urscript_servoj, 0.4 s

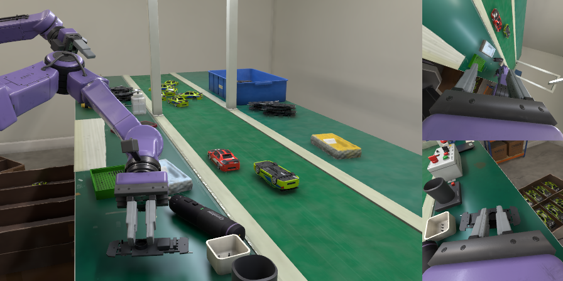R joints 102 -11 -70 126 31 -38 -85, 111 -614 58, -74 -47 -48, -54 84 0, 20. L joints 111 17 84 69 -7 -71 -126, 535 -116 273, -13 -83 -55, -8 -54 84, 64. Torso joints 566. Camera -355 -985 419, 85 43 -31, 45 -89 -1
servoj([1.7762, -0.2007, -1.2135, 2.1932, 0.5332, -0.6583, -1.4845]) # right
rq_move(200) # right
servoj([1.9457, 0.2911, 1.4685, 1.2021, -0.1284, -1.2322, -2.1954]) # left
rq_move(82) # left
set_torso([0.566])

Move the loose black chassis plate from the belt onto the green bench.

servoj([1.7068, -0.1733, -1.1421, 2.1643, 0.5790, -0.6236, -1.4465]) # right
rq_move(254) # right
